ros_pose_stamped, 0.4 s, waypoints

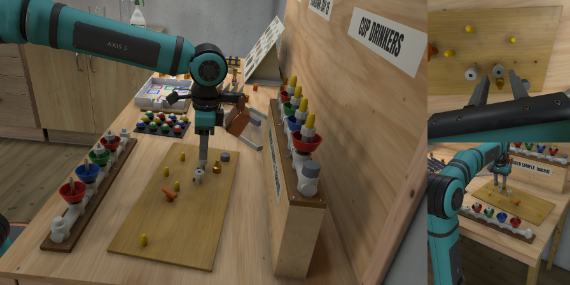R 682 105 69, 0 0 -100, -7 100 0, 39. Camera 729 -625 496, -3 88 -48, 100 6 6
pose: {position: {x: 0.6823, y: 0.1045, z: 0.0692}, orientation: {x: -0.036, y: 0.999, z: 0.000, w: 0.002}}
gripper: {position: 0.0386}

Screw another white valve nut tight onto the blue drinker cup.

pose: {position: {x: 0.6813, y: 0.1040, z: 0.0402}, orientation: {x: -0.040, y: 0.999, z: 0.000, w: 0.002}}
